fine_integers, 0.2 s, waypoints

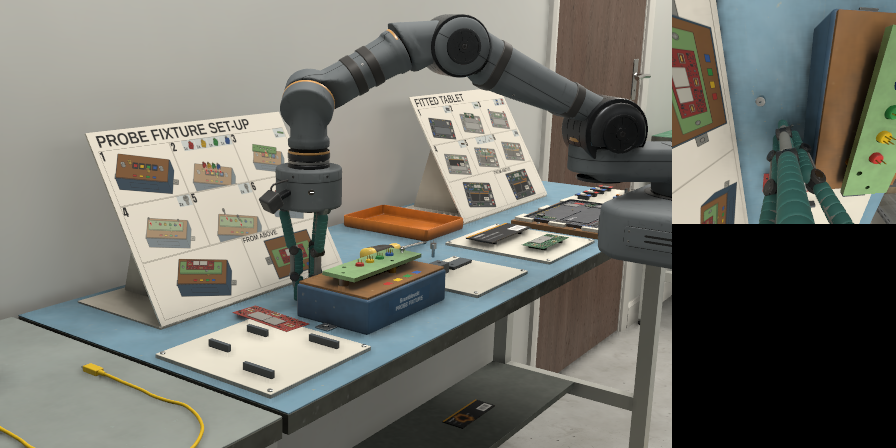R 492 463 15, 0 -1 -100, -73 -69 0, 15. Base. Camera -336 1474 429, 59 -77 -23, -79 -61 1
49244,46341,1548,28798,-12373,73,1532,0,0,0

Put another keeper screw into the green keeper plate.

49304,46343,1218,28844,-12366,85,1536,0,-2,0
